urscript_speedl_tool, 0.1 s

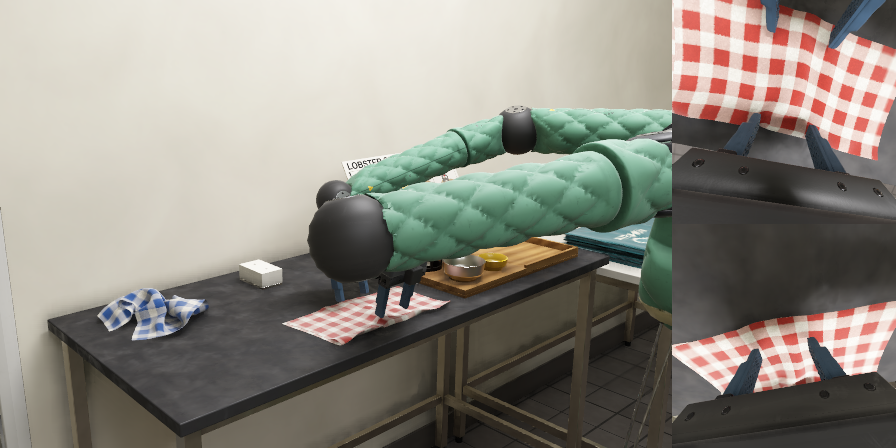R 31 548 1493, 16 97 -18, 74 0 67, 64. L 115 548 1404, -16 97 18, 74 0 67, 64. Base. Camera 583, 0 25 97, 100 1 0

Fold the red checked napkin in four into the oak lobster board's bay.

speedl(in_tool([0.007, 0.001, 0.054, 0.00, 0.00, 0.00]), a=5) # right
rq_move(107) # right
speedl(in_tool([-0.018, -0.002, 0.049, -0.01, -0.01, 0.03]), a=5) # left
rq_move(108) # left
set_base([0.000, 0.000, 0.00])
